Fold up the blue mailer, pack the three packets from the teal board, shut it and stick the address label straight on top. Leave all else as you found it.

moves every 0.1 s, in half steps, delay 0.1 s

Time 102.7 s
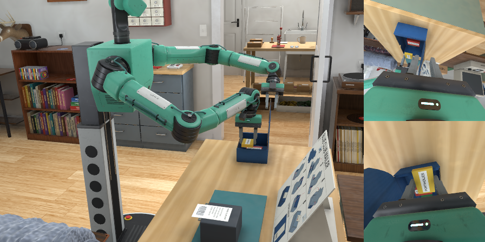C519 R571663645500600500404500527048e503617585 L606640691480574436596503473030e542584780

R528498570
R509498524
hold
R496498494500498500500
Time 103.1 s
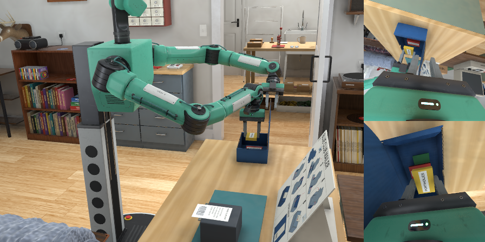C519 R577663658500600500404500527048e507616593 L606640692480574436596503473030e542584780

hold
hold
hold
hold
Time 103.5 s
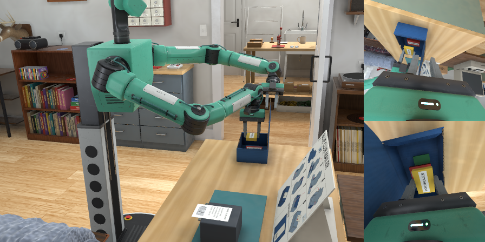C519 R577663657500600500404500527048e507616593 L606640692480574436596503473030e542584780

R498498495
hold
R498496495
hold
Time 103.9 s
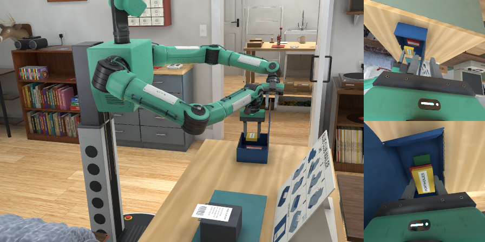C519 R577663657500600500404500527048e507616593 L606640692480574436596503473030e542584780

R496498498
hold
R496514498
R496548498
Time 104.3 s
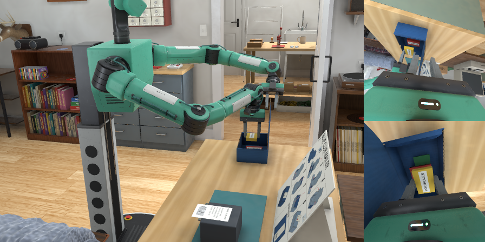C519 R577664657500600500404500527048e507616593 L606640692480574436596503473030e542584780

R496570498
R498560499
R498534499500500500510
R496514500
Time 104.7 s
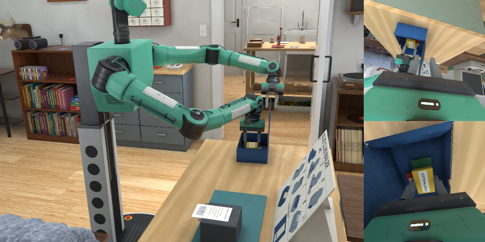C519 R577675657500600500404500527057e505621595 L606640692480574436596503473030e542584780

hold
hold
hold
hold
R490454493503500499500
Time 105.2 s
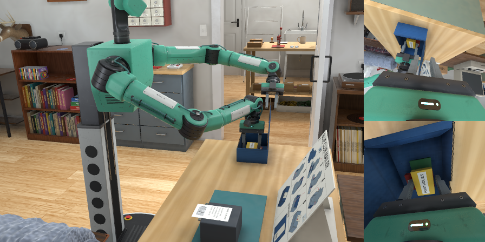C519 R576677657500600500404500527058e505622595 L606640692480574436596503473030e542584780

R478412481505500498471
R463406450513500495500
R451428420525500494500e444496391
R451456394533500491500
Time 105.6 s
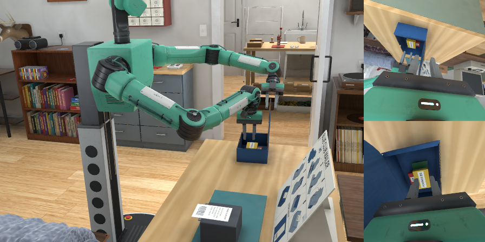C519 R570660648503599510404500527029e499619579 L606640692480574436596503473030e542584780

R461470383540500490500
R477468382543500489500
R493452385543500487500
R515440395545500488500
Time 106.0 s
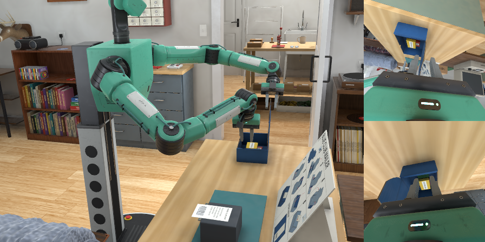C519 R566653623511591539404500527029e479622557 L606640691480574436596503473030e542584780

R537434409545500488500
R574438444538500489500
R597452476528502491500
R571472499515500496500
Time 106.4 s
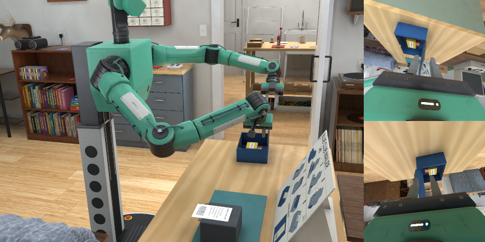C519 R577642610516577561404499527029e477621555 L606640691480574436596503474030e542584780

R525490503
R499496502
hold
hold
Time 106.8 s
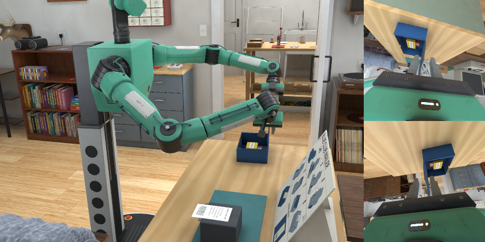C519 R583639610517574565404499527029e483619559 L606640691480574436596503473030e542584780

hold
R500500504
R499500506
R498500504
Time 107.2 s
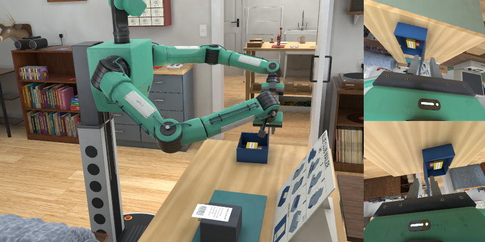C519 R584640611517575564404499527029e484619559 L606640691480574436596503473030e542584780

hold
hold
R506530529502502501500 L490528474499500497500
R515560555 L484558449
R516564556 L481562445
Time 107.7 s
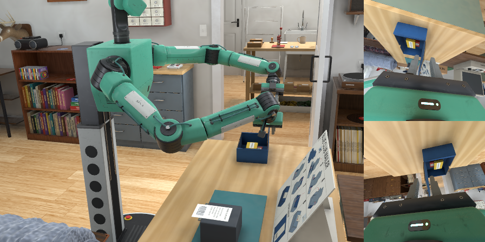C519 R585644615517574565404498527029e485622563 L605644688481574436596502473030e542587777

R512540536500502500470 L488542464500500500470
R503522521 L489520480e503510479
R498508510 L493506492499498497500e501500492
R494500504500512500500e493502492 L492498499499488497500
